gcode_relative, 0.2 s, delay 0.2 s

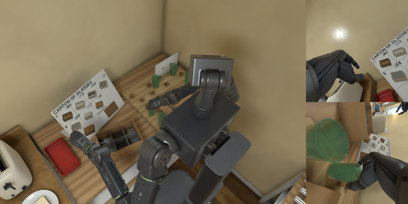R 466 -124 955, 58 -15 -80, 24 97 0, 34, tips 13 6 105, 13 70 105, 5 37 57, -8 33 51, -17 33 46. L 473 377 1157, 69 14 -70, -69 -15 -71, 9, tips 13 -24 104, 13 -55 105, 6 -37 62, -9 -34 56, -18 -33 50. Base. Camera -174 449 2173, 44 -40 -81, -67 -74 0

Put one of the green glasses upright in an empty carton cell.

T1 G91 G1 X0.1 Y-0.3 Z7.3 A0.0 B0.0 C0.0 S19.5
T1 M100 (ring) 0.1 0.8 -1.1
T2 G91 G1 X0.0 Y0.0 Z0.0 A0.0 B0.0 C0.0 S8.7
